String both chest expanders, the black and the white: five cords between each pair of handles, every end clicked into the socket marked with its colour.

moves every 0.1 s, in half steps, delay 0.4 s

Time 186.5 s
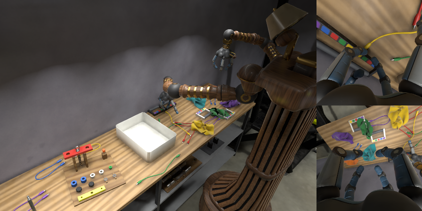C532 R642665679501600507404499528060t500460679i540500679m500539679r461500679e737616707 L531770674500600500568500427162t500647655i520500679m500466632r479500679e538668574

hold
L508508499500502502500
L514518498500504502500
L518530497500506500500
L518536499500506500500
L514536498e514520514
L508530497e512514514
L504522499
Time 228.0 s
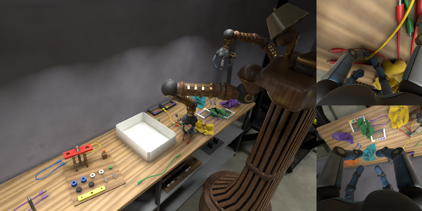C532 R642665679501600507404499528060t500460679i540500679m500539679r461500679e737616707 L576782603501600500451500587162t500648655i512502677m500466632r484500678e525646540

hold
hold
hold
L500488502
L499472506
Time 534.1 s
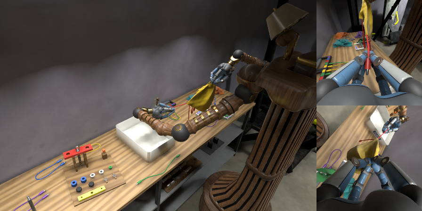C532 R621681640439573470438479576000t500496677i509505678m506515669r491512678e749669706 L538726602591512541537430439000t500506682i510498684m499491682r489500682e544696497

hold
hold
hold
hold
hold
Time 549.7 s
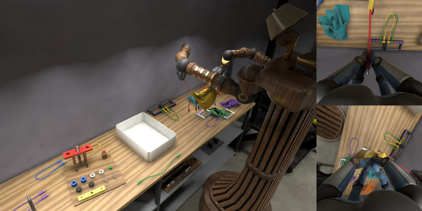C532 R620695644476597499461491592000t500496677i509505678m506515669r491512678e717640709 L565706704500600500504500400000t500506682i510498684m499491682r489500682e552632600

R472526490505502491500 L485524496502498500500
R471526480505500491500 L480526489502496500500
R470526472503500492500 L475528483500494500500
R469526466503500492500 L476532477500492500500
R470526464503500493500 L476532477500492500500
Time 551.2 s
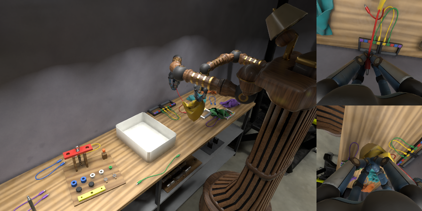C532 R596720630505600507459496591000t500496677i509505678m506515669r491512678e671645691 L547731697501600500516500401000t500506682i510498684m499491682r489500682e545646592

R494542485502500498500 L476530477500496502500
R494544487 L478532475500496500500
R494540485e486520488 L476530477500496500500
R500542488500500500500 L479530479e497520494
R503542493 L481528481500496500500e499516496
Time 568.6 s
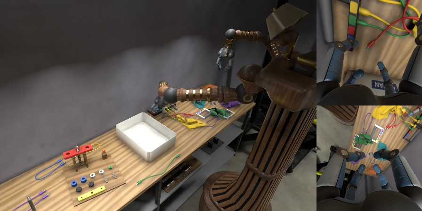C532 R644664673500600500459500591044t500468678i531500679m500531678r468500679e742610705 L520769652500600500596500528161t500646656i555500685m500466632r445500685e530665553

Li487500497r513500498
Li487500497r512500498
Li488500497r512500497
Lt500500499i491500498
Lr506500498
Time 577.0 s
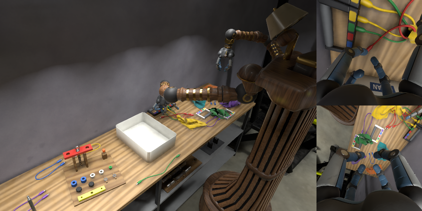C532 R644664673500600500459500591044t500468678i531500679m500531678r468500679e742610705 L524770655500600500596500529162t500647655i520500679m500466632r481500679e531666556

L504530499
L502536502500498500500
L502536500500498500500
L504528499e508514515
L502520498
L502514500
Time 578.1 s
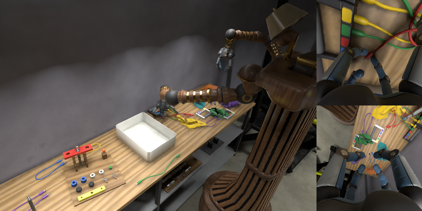C532 R644664673500600500459500591044t500468678i531500679m500531678r468500679e742610705 L524782656500600500595500530162t500647655i520500679m500466632r481500679e533672558

hold
Li492499499r508499499
Li492500499r508499499
hold
Li491500498r508499498
Li489501496r510500496
Li488501494r512500494
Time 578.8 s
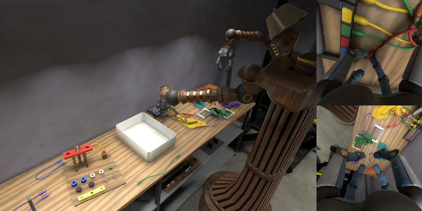C532 R644664673500600500459500591044t500468678i531500679m500531678r468500679e742610705 L524782656500600500595500530162t500647655i515500679m500466632r485500679e533673558

Li491501494r512500493
Li494501496r510500494
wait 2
L504500497
L504494497
L504486499i497500498r502500498
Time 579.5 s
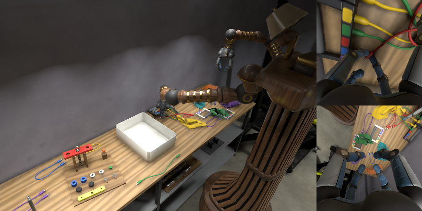C532 R644664673500600500459500591044t500468678i531500679m500531678r468500679e742610705 L524781656500600500595500530162t500647655i514500680m500466632r486500680e533672558

L502480500i495499496r503500497
L502480498i494499496r504500496
L502484498i492499495r507500495
L502490500i490499494r510500495
Li488500493r512500495
hold
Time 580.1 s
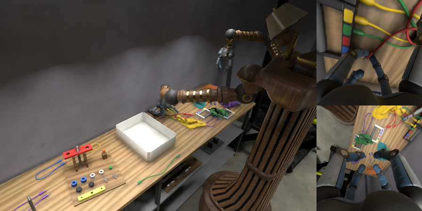C532 R644664673500600500459500591044t500468678i531500679m500531678r468500679e742610705 L524779656500600500595500530162t500647655i515500680m500466632r485500680e533671558

hold
hold
hold
hold
L502486500
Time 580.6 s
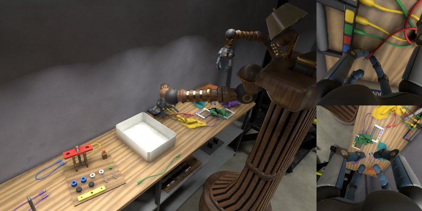C532 R644664673500600500459500591044t500468678i531500679m500531678r468500679e742610705 L524777656500600500595500530162t500647655i514499679m500466632r486500680e533671557

L502474500
L499466504501506504500e498478510
L498464510499512508500
L493472519500522512500
L488484526500532514500
L486490528500534516500
L484492531501534518500e509486533
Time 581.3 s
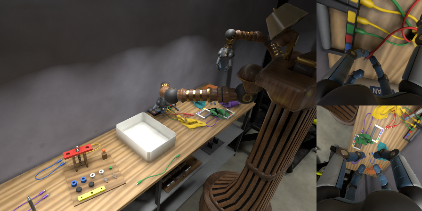C532 R644664673500600500459500591044t500468678i531500679m500531678r468500679e742610705 L524773656499600500596501529162t500647655i514499679m500466632r486500680e532667557

L484492531501534520500e509486531
L486492528501534520500e508488527
L488494528501534518500e508490527
L486494526500534516500e507492521
L496496515503534508500e500500498
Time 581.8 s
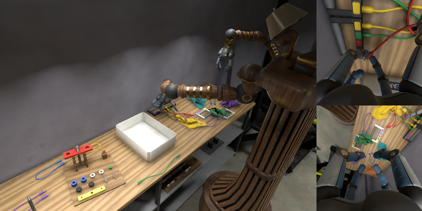C532 R644664673500600500459500591044t500468678i531500679m500531678r468500679e742610705 L520769663485599502599515501162t500647655i514500679m500466632r486500680e533662563

L506498499504532497500e493500481
L514500484504530485500
L519502475505530477500
L522502470506530473500
L524504472506530473500
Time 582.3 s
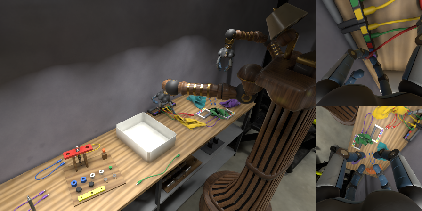C532 R644664674500600500459500591044t500468678i531500679m500531678r468500679e742610705 L516768671473596510591529469162t500647655i514500679m500466632r486500680e533659567

L524504474504528473500
L524504474504528473500
L523508476504526475500e504532485
L517512481503524479500
L509518491500514488500
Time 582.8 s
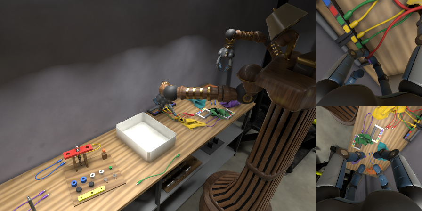C532 R644664673500600500459500591044t500468678i531500679m500531678r468500679e742610705 L521769665497598519582514444162t500647655i514500679m500466632r486500680e530663554

L502522500499504494500
L499520504
L498516502
L500508500
R504498497
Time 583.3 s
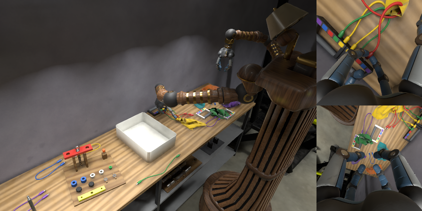C532 R644664673500600500459500591044t500468678i531500679m500531678r468500679e742610706 L527772661520596520569501428162t500647655i514500679m500466632r486500680e530670549

hold
L502498500
hold
hold
hold
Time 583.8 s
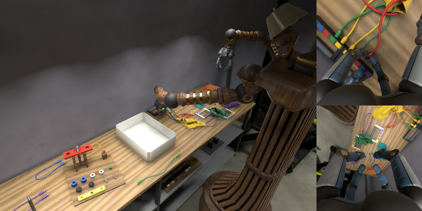C532 R644664673500600500459500591044t500468678i531500679m500531678r468500679e742610705 L526776661521596520569500427162t500647655i514500679m500466632r486500680e532673550

L499504504500500502500
L498512512500498502500
L496518517498496502500
L493516519499496504500
L492510517
L492502511
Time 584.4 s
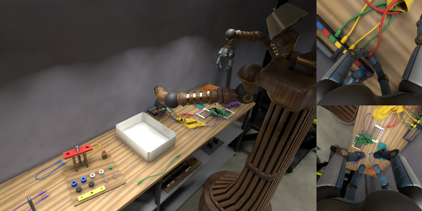C532 R644664673500600500459500591044t500468678i531500679m500531678r468500679e742610705 L525777662521596520569500428162t500647655i514500679m500466632r486500680e532674551

L491498505500502502500
L492498503
L496498501500502500500
L498500500
hold
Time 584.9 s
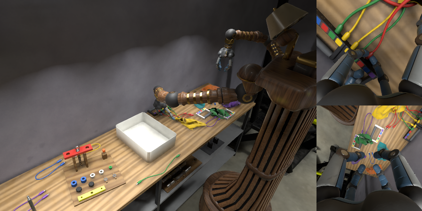C532 R644664673500600500459500591044t500468678i531500679m500531678r468500679e742610705 L523780667519596519570501429162t500647655i513500678m500466632r487500679e534676557

L500500500
hold
L502500498
hold
hold
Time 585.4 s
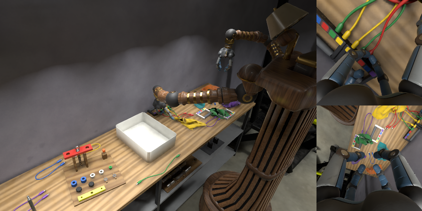C532 R644664673500600500459500591044t500468678i531500679m500531678r468500679e742610705 L522780667519596519569500428162t500647655i510501677m500466632r491502677e535676559

Li508500501r492500501
hold
Li508500501r492500501
Li508500500r493500500
Li502500501r497499500
Li500499502r500499501
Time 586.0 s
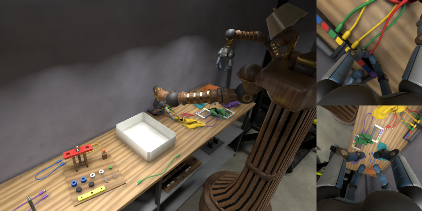C532 R644664673500600500459500591044t500468678i531500679m500531678r468500679e742610705 L522780667519596519569501428162t500647655i512501676m500466632r489501677e535676559

Li496499501
Li495498500
Li497499500
Li500500501
Li502501500
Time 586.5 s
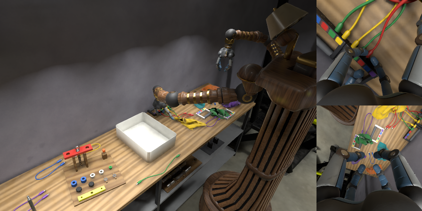C532 R644664673500600500459500591044t500468678i531500679m500531678r468500679e742610705 L522780667519596519569501428162t500647655i518501678m500466632r482500678e535676559

Li503501500
L504498497
L509498491e498494502
L516498485i501500501
L518498485495500507500
L517500489488500514500
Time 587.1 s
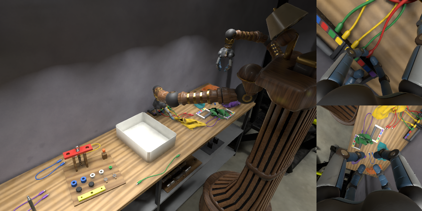C532 R644664673500600500459500591044t500468678i531500679m500531678r468500679e742610705 L522780667519596519569501428162t500647655i517500678m500466632r483500679e535676559

L514500500481500519500
L513502506475498522500i499500500
L507504507479498519500
L503506506488500514500
L500506502
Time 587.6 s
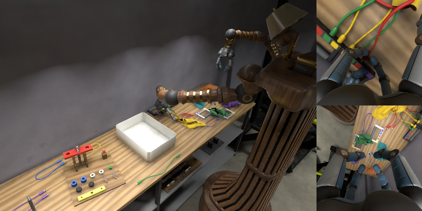C532 R644664673500600500459500591044t500468678i531500679m500531678r468500679e742610705 L525781664512598513569501428162t500647655i518500679m500466632r483500679e533672558

L498502498498500502500
Lr499498501
Li503497501r498498501
Li504495501r497498502
Li505494502r496498502
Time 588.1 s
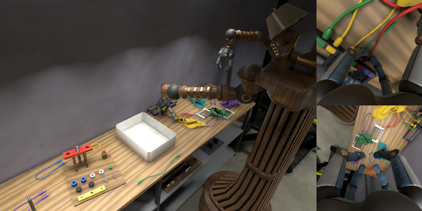C532 R644664673500600500459500591044t500468678i531500679m500531678r468500679e742610705 L526782665500600501570501428162t500647655i516502678m500466632r484501678e536668569

Li506493502r495498503
Lr494498503
L500500500i506494503r493498503
Li506495503r492499503
Li505497503r491500503
Li504498503r492502503
Lr494503502
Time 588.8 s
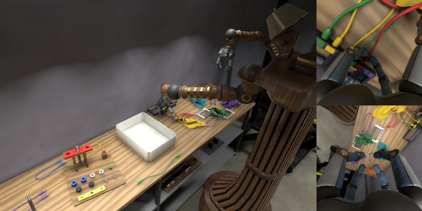C532 R644664673500600500459500591044t500468678i531500679m500531678r468500679e742610705 L526782665500600500570500428162t500647655i518499679m500466632r484499679e536668570

Li492500499r508502499
Li484500491r515501493
hold
Li490500493r509500495
Li492499495
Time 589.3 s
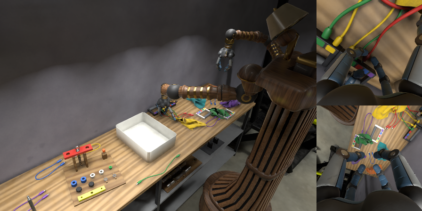C532 R644664673500600500459500591044t500468678i531500679m500531678r468500679e742610705 L525782665500600500570500428162t500647655i517500680m500466632r479500680e536668570

Lr508500496
Li493498496
hold
hold
hold
hold
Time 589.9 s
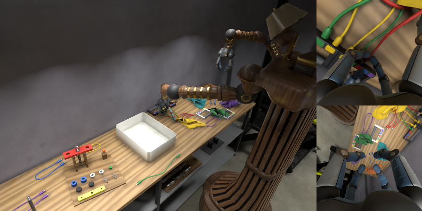C532 R644664673500600500459500591044t500468678i531500679m500531678r468500679e742610705 L525782665500600500570500428162t500647655i511500677m500466632r485501678e536668570

L500502500
hold
L500504500
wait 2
L500500500502500498500
L500496500503500495500
L498492500507500495500
L496490499509500493500e496504488
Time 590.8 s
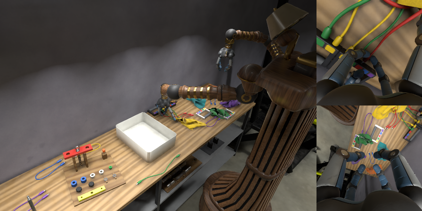C532 R644664673500600500459500591044t500468678i531500679m500531678r468500679e742610705 L525782665500600500570500428162t500647655i511500677m500466632r486501678e537669570

L492492499509500493500
L490494503509502493500
L491498505
L491498507504500497500
L491498507
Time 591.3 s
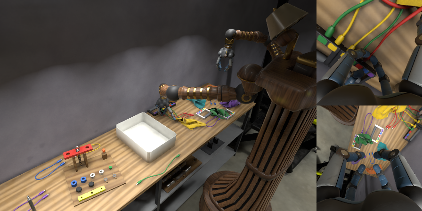C532 R644664673500600500459500591044t500468678i531500679m500531678r468500679e742610705 L525781666505600505570500428162t500647655i511501677m500466632r485502678e535669567

L491498505502498500500
hold
L494498503502500500500
L500498498
L505500493
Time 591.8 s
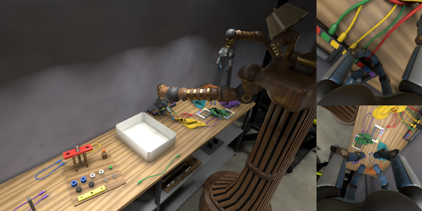C532 R644664673500600500459500591044t500468678i531500679m500531678r468500679e742610705 L523781667509599508569500428162t500647655i511505677m500466632r485506678e535671566

L505500495
hold
L500498498
hold
Li508500501r500496501
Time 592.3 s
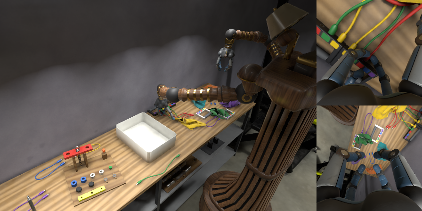C532 R644664673500600500459500591044t500468678i531500679m500531678r468500679e742610706 L524781666509599509569500428162t500647655i511501677m500466632r485503678e535671565

Lr499494502
Li508500501r499492502
Li506500500r501493501
Li505499500r502499500
Li503499500r502504499
Li500499500r500510498
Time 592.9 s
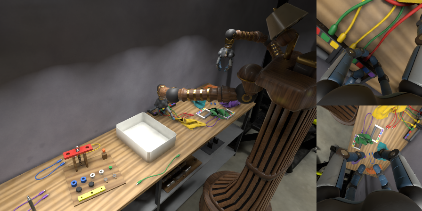C532 R644664673500600500459500591044t500468678i531500679m500531678r468500679e742610706 L524781666509599509569500428162t500647655i516501677m500466632r484498680e535671564

Li498498501r500506498
Li494498500r499502499
Li492498499r499498500
Li492499499r499498501
Li494500499r500497501
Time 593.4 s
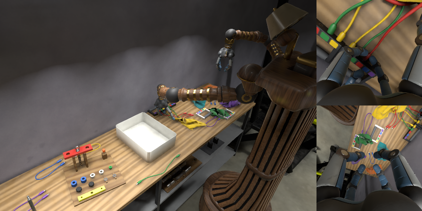C532 R644664673500600500459500591044t500468678i531500679m500531678r468500679e742610705 L524781666509599509569500428162t500647655i519501676m500466632r486502679e535671564

Li497502499r501497501
Li500503498r503496500
Li506504500r504497499
L505500495i508504500r506498497
L509500493i508502500r505500496
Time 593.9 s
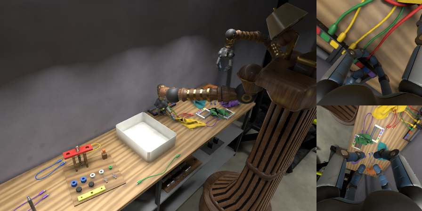C532 R644664673500600500459500591044t500468678i531500679m500531678r468500679e742610705 L524781666509599509569500428162t500647655i513500677m500466632r484500680e535671564

L511500490i502499500r501503497
L511500490500498500500i497497500r498505499
L507498495r496504501
Li495498501r497501502
Li496499501r498499502
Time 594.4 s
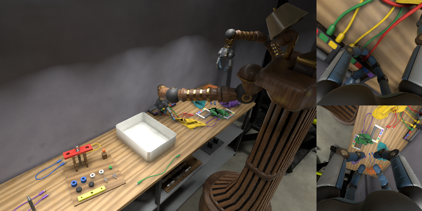C532 R644664673500600500459500591044t500468678i531500679m500531678r468500679e742610705 L524781665509599509570500428162t500647655i521504676m500466632r489498677e535671563

Li497499501
Li492499499r510499497
Li492499499r510499497
Li492499499r510499497
Li492499498r511499495
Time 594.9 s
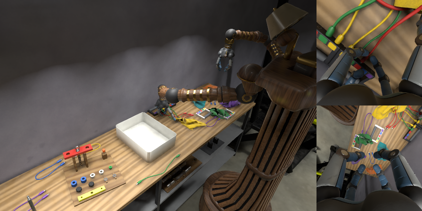C532 R644664673500600500459500591044t500468678i531500679m500531678r468500679e742610705 L526781665509599509570500429162t500647655i516501678m500466632r485501679e534671562

Li490498496r513498493
Li486498493r515498491
Li483499490r516498489
Lr516498489
hold
